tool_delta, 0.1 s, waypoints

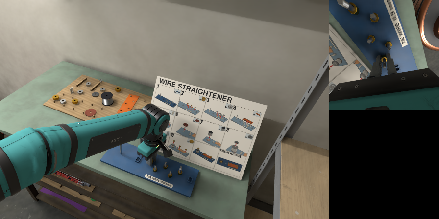R -3 737 523, 0 100 0, -60 0 -80, 14. Camera 763, 4 67 74, 100 -7 0

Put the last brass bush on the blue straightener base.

R500500500500500500509
